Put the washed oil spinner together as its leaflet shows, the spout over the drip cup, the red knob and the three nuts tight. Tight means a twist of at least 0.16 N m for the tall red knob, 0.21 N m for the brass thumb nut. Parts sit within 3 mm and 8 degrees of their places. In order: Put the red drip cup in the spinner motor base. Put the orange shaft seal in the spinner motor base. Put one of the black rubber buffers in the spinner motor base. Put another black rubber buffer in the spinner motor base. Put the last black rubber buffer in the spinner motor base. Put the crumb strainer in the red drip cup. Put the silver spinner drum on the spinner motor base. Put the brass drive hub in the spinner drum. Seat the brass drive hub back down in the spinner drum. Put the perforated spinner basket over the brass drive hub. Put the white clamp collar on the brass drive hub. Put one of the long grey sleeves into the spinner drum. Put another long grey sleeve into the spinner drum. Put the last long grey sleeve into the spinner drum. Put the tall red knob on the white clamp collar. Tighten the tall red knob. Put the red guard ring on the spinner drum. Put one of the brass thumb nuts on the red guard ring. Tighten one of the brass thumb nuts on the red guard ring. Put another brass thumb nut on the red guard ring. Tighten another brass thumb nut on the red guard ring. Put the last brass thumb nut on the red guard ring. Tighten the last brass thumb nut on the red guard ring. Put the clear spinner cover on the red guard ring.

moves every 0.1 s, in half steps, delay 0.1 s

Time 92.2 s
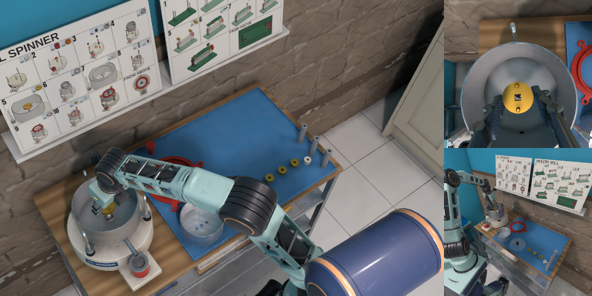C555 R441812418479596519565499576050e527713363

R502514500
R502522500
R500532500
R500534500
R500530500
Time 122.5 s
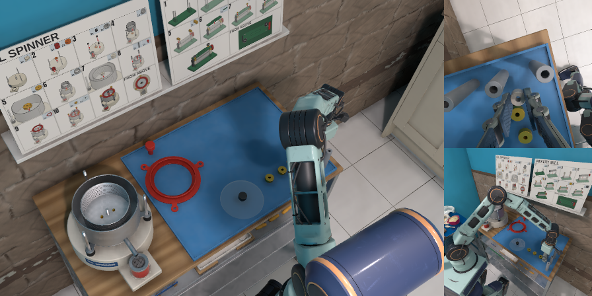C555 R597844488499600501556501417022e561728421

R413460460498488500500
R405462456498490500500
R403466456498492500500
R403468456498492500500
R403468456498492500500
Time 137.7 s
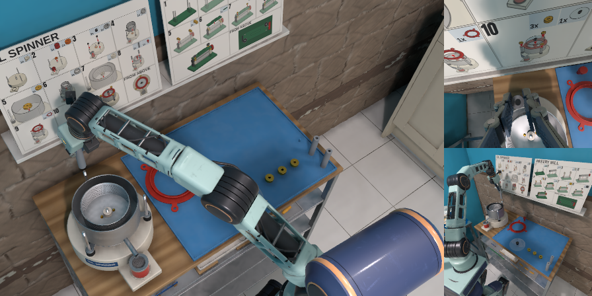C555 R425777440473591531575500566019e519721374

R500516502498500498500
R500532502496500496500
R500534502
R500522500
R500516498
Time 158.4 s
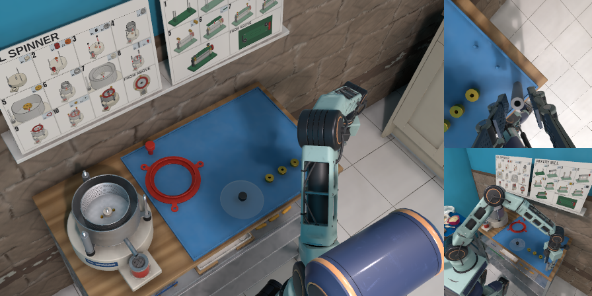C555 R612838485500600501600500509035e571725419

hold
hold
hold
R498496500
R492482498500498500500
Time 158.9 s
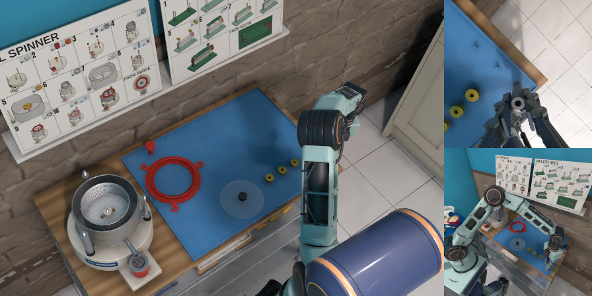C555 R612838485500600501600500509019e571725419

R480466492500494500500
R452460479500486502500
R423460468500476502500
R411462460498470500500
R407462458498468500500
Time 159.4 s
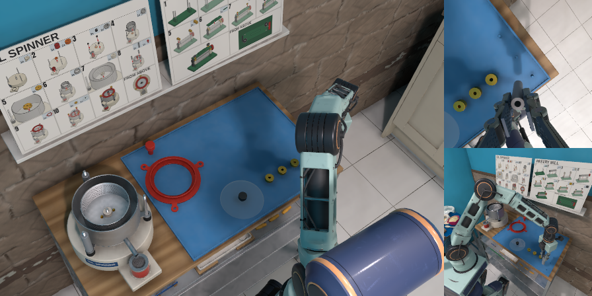C555 R600829480500600502597499522019e567718411

R407464458498470500500
R405464456498470500500
R405464456498468500500
R405464458498468502500
R405464458498468502500
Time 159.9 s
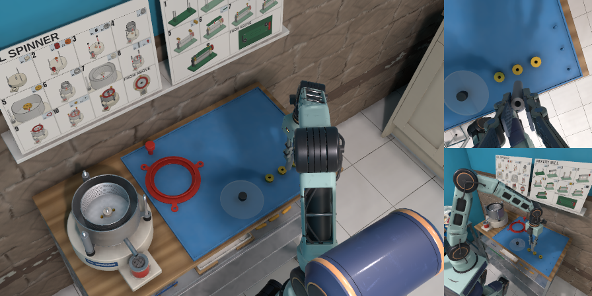C555 R574819468500600502587499550019e562707393

R407464458498470500500
R407464458498470500500
R407464460500470500500
R405464458500468502500
R407464458498470502500
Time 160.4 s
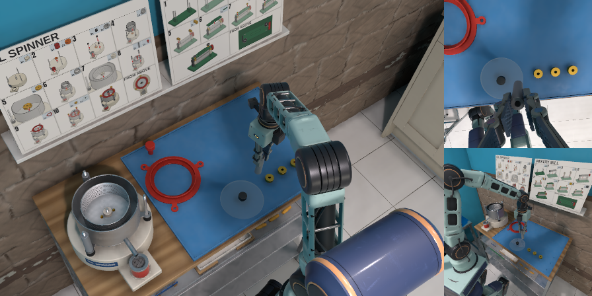C555 R548809457500600502569499572019e562702379

R407464458498470502500
R405466458498470500500
R403464458500468500500
R407466458500468502500
R407464460498470502500
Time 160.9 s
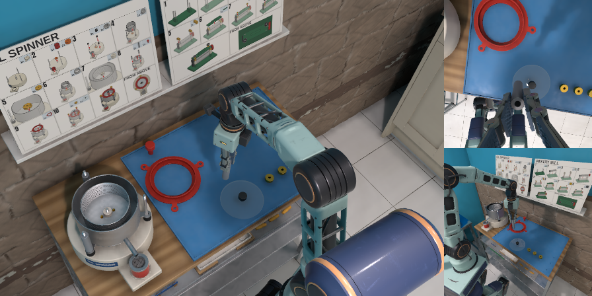C555 R522799446500600501545499589019e561700372

R407464460498470500500
R405466458498470500500
R405466456500468502500
R407464458500468502500
R407464460500470502500
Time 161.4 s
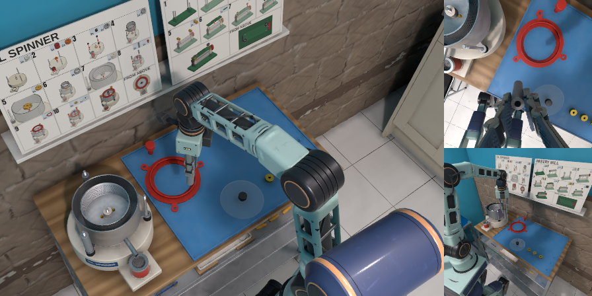C555 R497789435499600501517499598019e556701371

R405466458500470500500
R409468458500470500500e454516501
R417468462498472502500
R431472468498478502500
R452482481500486502500
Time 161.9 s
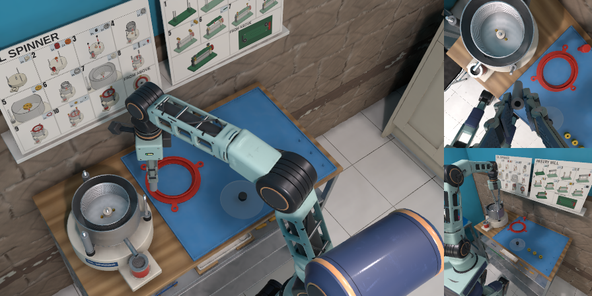C555 R473780425499600500490500600019e545705373

R474492489500492502500
R490498496
R498498500500498500500
hold
R500500500
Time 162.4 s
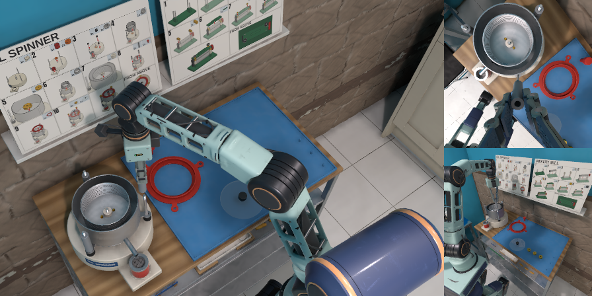C555 R467778423499600500484500599019e541707373

R500504500
R502518500500500498500
R504530500498500496500
R502528500498500496500
R500522500
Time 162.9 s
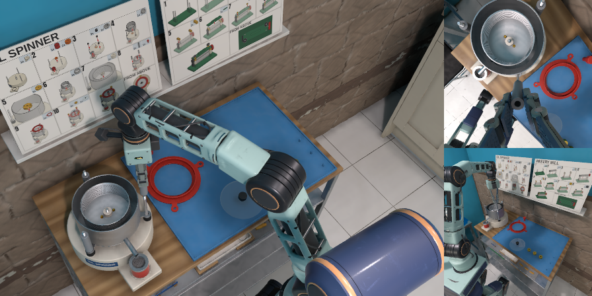C555 R468782422501600499484501599019e540707374

R500518500
R500518500
R500530500
R500546500
R500554500
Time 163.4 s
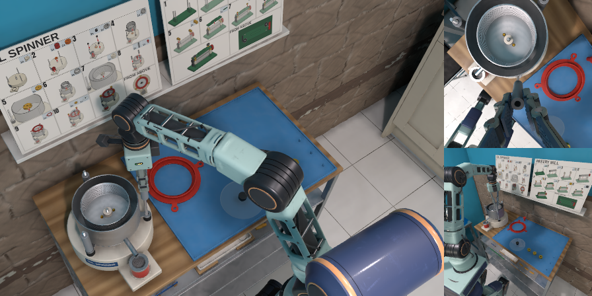C555 R468789422501600499484501599019e539708374

R500556500
R502556500
R502556500
R500556500
R500552500
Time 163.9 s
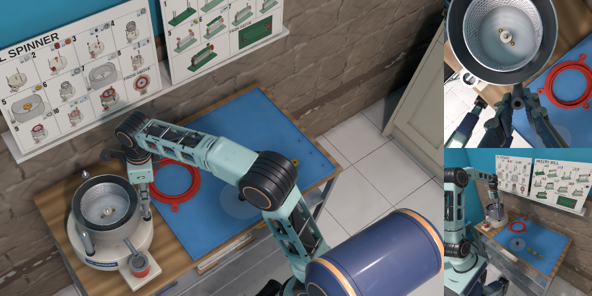C555 R468805422501600499484501599019e536710376

R500538500
R502524500
R502512500
hold
hold
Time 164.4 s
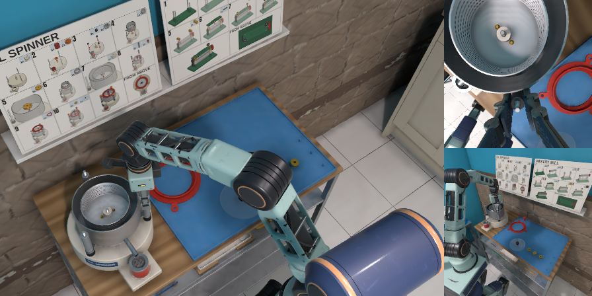C555 R468812423501600499484501599019e534711377

R500502500500500498511
hold
R500500500500500500500
R500498500
R502486498
R502464498
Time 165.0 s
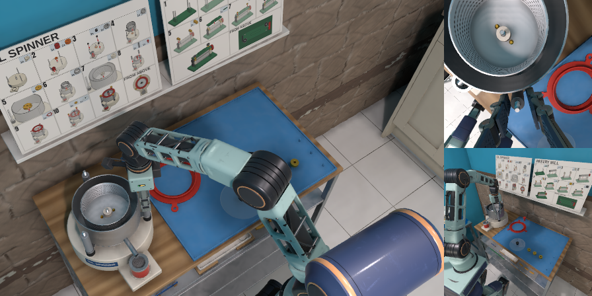C555 R468812423502600499484501599030e534711377

R508438488500502502500
R519422472500504502500
R529416457500506502500
R535416449500508504500
R537418451498512506500
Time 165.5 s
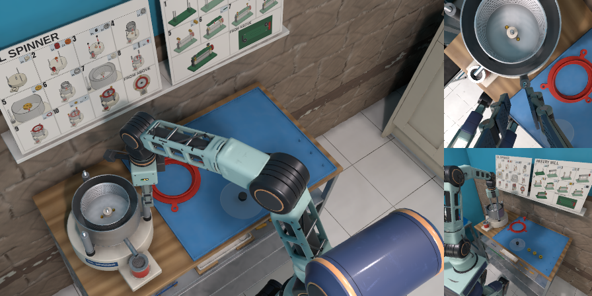C555 R471796417500600499487501599030e543706372

R537424463498514506500
R526454497500518508500
R509496540500524512500
R494532574498526514500
R484552588500524512500
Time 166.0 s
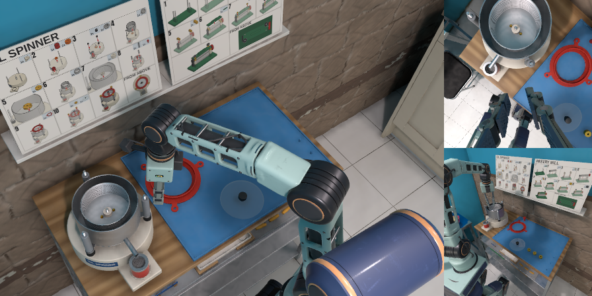C555 R479782413491600500502500600030e557700365

R482558586502522512500
R482558588504520512500
R484558590504522512517
R482558592504522512500
R482558590506522512500
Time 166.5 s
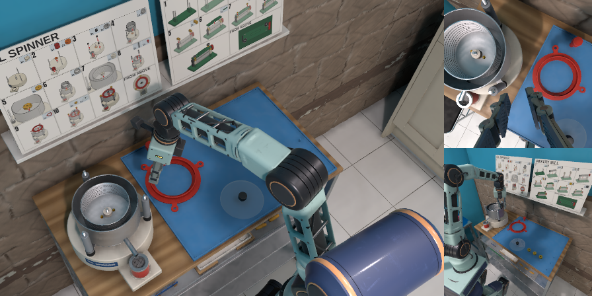C555 R475797437481598504524501597031e548704375

R482560592506522512500e459528539
R482558590506522512500
R480556590508522512500
R482558590508522512500
R482558590508522512500
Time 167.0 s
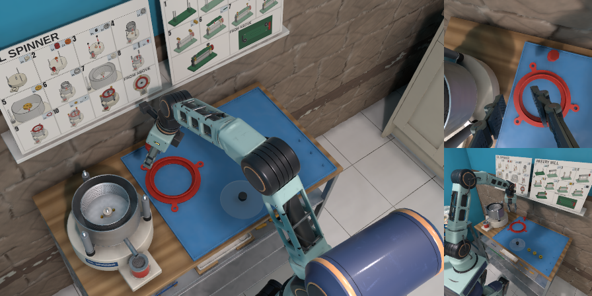C555 R471812461473595512543500590047e538713387

R482558590510522512500
R482558592510522510500
R482554584508520510500
R484548574508518508500
R489536554508514506500
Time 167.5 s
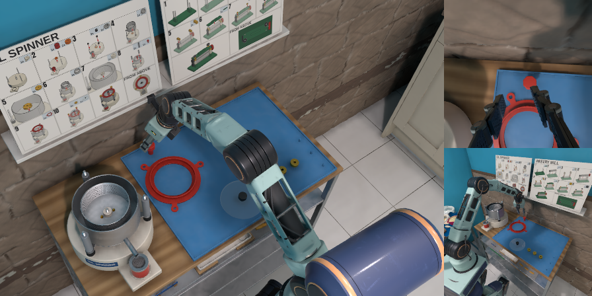C555 R467828485468592524560500580047e530725401

R491522534506508504500
R496510516
R498502504502502502500
R498500500
hold
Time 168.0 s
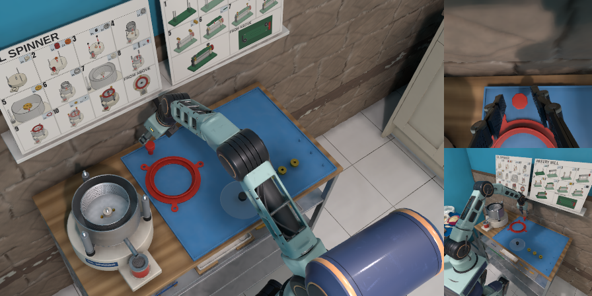C555 R465833494467590530565499576047e527731405

hold
R500516500
R498534500
R498546500
R500544500
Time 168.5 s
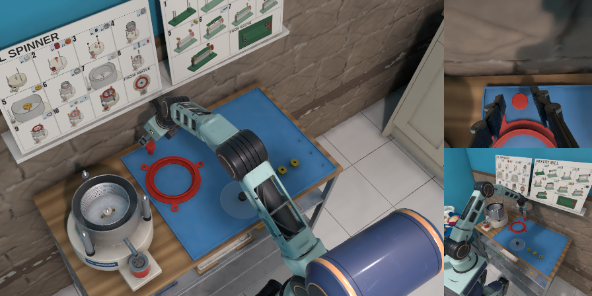C555 R465837494467589530566499575047e527732406

R502536498500498502500
R500524500500498502460
R500510500500500500460
R500504500500500500460
R500500498500500500466
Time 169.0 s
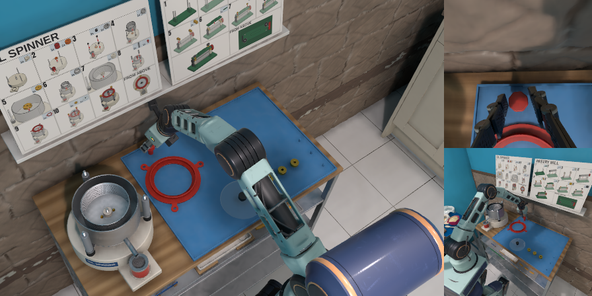C555 R465845494466589530565499576033e526736409

hold
hold
R500498500
R502482498
R506462492500498500500
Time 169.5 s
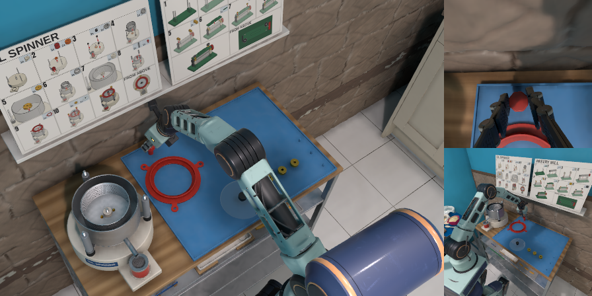C555 R465845494466589530565499576030e526736409

R517440474500492500500
R527424459500488500500
R535414451500484500500
R539416447498484498500
R537418445498484498500e547442451
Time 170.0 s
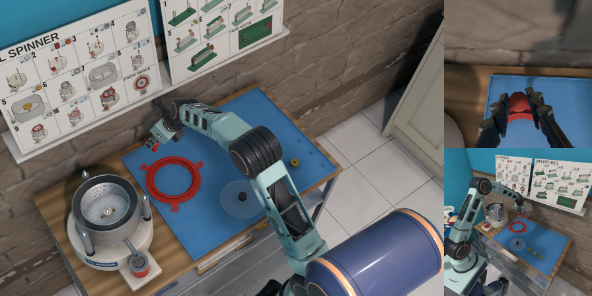C555 R470828486464589528559499581030e535722401

R535416443498482500500e549446447
R530418437498474500500
R518422432498464498500
R494432426498450498500
R472444419498436498500
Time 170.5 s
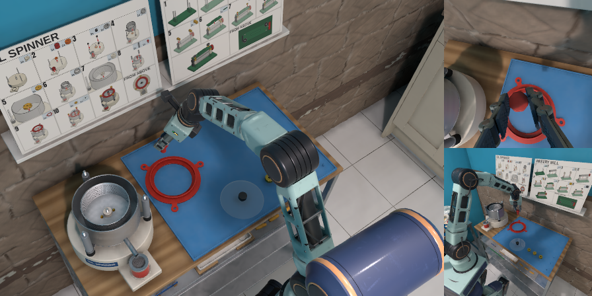C555 R478806469459589519540499592030e549708388

R452460417498424500500
R438470417498416500500
R430478418498414500500
R428480420498414502500
R430480420498416502500
